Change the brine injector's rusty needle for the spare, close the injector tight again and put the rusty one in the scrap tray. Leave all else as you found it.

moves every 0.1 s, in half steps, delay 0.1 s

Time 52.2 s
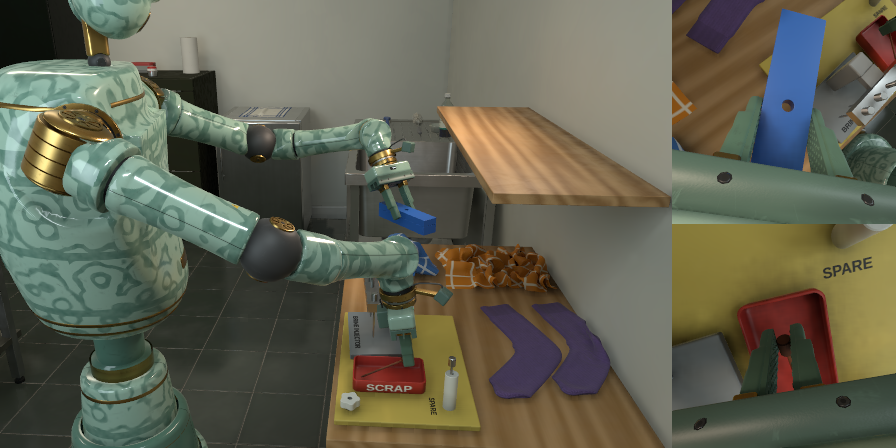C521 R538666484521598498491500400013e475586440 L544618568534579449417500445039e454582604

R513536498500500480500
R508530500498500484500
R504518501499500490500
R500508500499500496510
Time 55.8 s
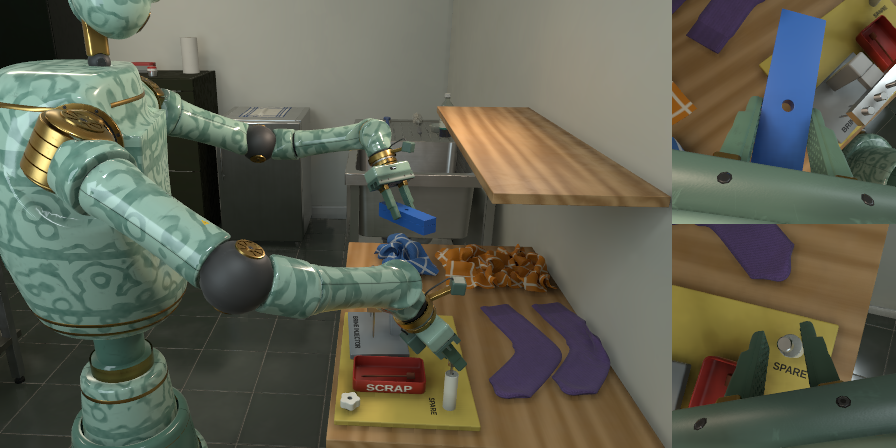C521 R555651465557579523537500407030e468582412 L544618567534579449417500445039e454582604

hold
R499498501500500500495
hold
R500498500500500500495
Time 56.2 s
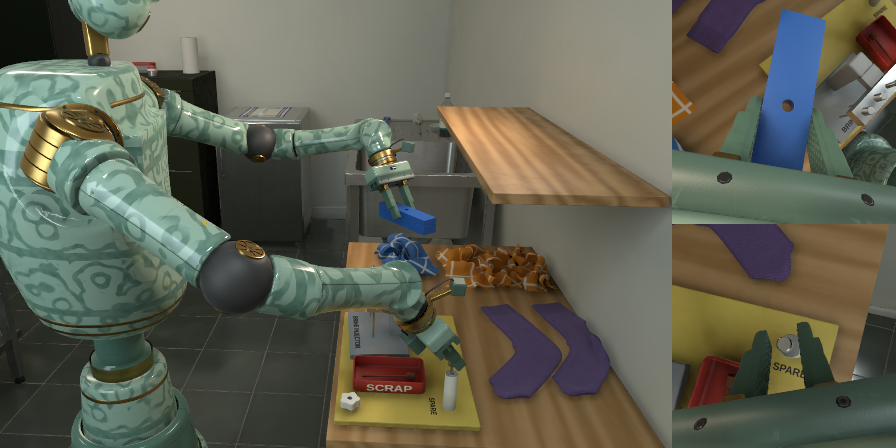C521 R555650465557579523537500407025e468582413 L544618568534579449417500445039e454582604

hold
R500500500500500500495
hold
R497498500500500500495
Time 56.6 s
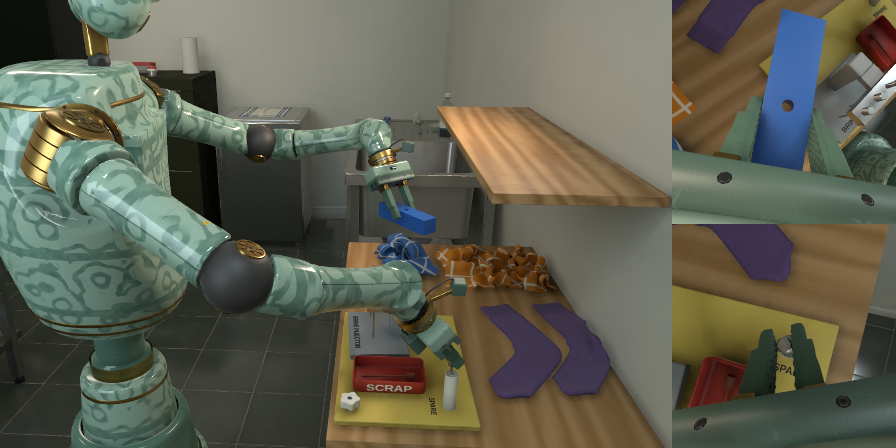C521 R555651465557579523537500407015e468582413 L544618567534579449417500445039e454582604

hold
R497498500500500500497
hold
R499498501500500500497
R499498501500500500497
R499498501500500500497
R497498500500500500497
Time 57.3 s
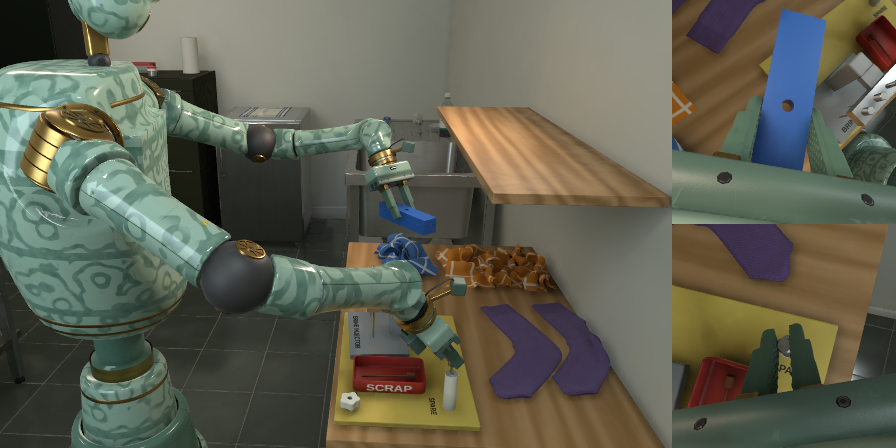C521 R555650465557579522536500407012e468582413 L544619567533579449417500445039e454582604

R497498500500500500497
R497494500500500500497
R497464500
R497430500
R499404499e505448472
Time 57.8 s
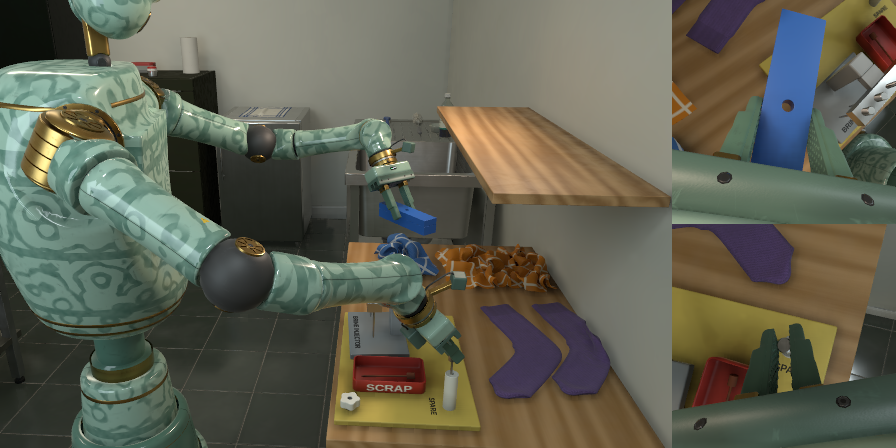C521 R555641465557579522536500407012e468579410 L544618567533579449417500445039e454582604

R499392501e505444475
R493392513501496501500e506444480
R483400528501490501500
R466424557500480500497
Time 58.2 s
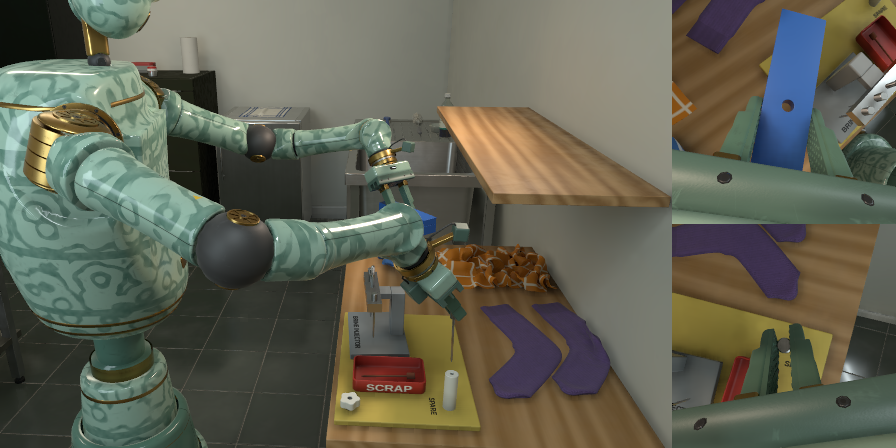C521 R553622468556579524539500408012e470568406 L544618567533579449417500445039e454582604

R452450582500472500500
R444468597499468501500
R441476599499466501500
R440480601500466500500
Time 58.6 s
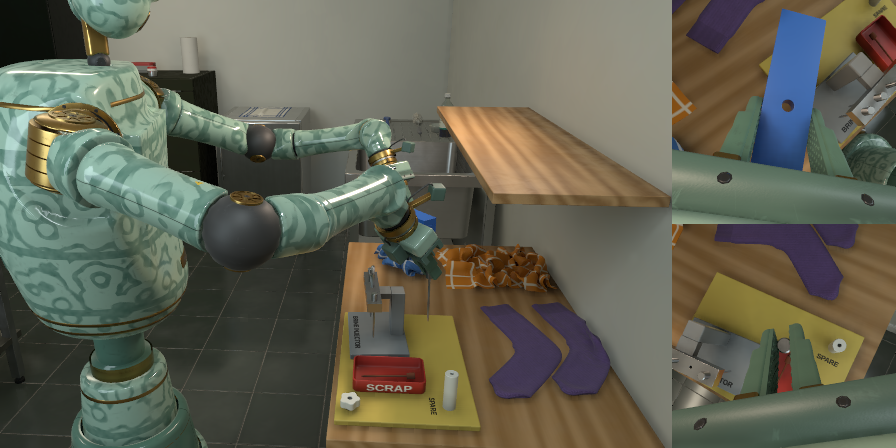C521 R541613489548580537561500421012e472565409 L544619568533579449417500445039e454582604

R440482601501466501500
R440482601501466501500
R440484601500466500500
R441494597500468500500
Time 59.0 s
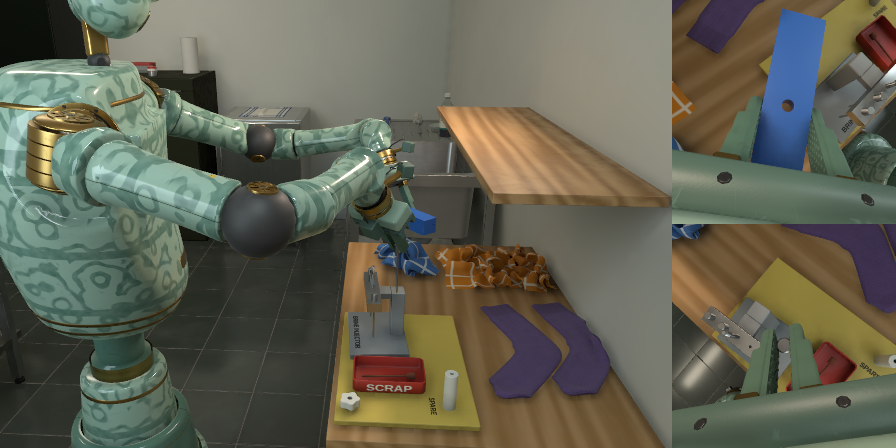C521 R530610508539580546577500436012e477564418 L544618567533579449417500445039e454582604

R447508585500470500500e519502547
R466532551501482501500
R489546517
R499534499
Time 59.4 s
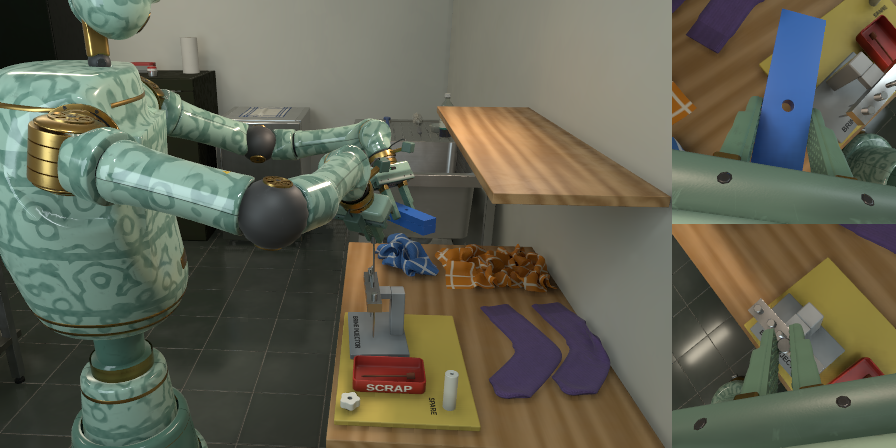C521 R523616520532580551585500447012e479567424 L544619568533579449417500445039e454582604

R499512499500500500500
hold
hold
R499502499
